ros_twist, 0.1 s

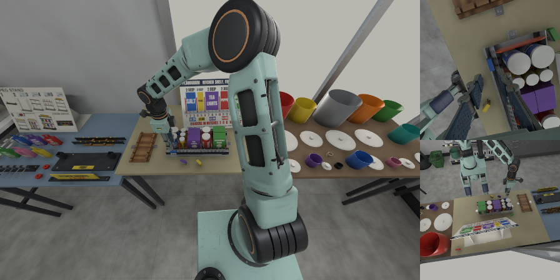R 432 297 927, 1 -1 -100, 100 -10 1, 31. Base. Camera -4 130 1477, 62 -4 -78, -7 -100 0

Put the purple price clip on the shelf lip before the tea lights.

twist: {linear: {x: -0.099, y: -0.101, z: -0.112}, angular: {x: 0.00, y: -0.01, z: -0.77}}
gripper: {position: 0.031}
cmd_vel: {linear: {x: 0.000, y: 0.000}, angular: {z: 0.00}}
